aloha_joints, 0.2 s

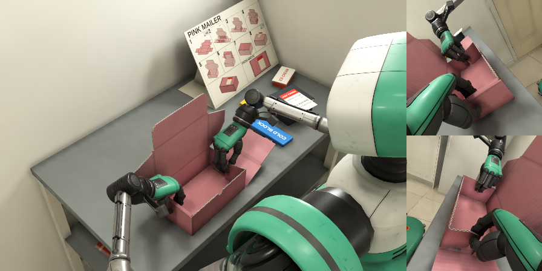R joints 35 28 -32 72 84 -83 -64, 464 -134 52, -19 16 -97, 14 98 13, 0, tips 15 46 120, 21 55 124, 5 58 124, -10 42 56, -21 42 51. L joints 40 40 -52 89 90 -61 -58, 452 92 60, 0 -13 -99, -12 99 -13, 6, tips 16 -38 122, 22 -59 123, 6 -59 123, -10 -41 63, -21 -40 57. Torso joints 379. Base. Camera -145 510 983, 55 -49 -67, -66 -75 0
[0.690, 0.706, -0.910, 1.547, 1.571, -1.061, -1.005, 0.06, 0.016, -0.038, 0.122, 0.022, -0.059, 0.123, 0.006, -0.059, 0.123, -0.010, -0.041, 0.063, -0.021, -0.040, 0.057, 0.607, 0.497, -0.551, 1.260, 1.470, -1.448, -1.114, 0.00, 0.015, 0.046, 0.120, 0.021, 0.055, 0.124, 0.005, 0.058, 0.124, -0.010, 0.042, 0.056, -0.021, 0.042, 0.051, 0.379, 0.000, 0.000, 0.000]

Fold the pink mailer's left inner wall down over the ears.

[0.619, 0.703, -0.840, 1.499, 1.705, -1.034, -1.161, 0.00, 0.021, -0.073, 0.102, 0.021, -0.045, 0.117, 0.005, -0.045, 0.115, -0.010, -0.041, 0.060, -0.021, -0.040, 0.055, 0.608, 0.488, -0.562, 1.224, 1.460, -1.448, -1.125, 0.00, 0.021, 0.076, 0.101, 0.020, 0.038, 0.115, 0.005, 0.039, 0.114, -0.010, 0.042, 0.056, -0.021, 0.042, 0.051, 0.378, 0.000, 0.000, -0.001]
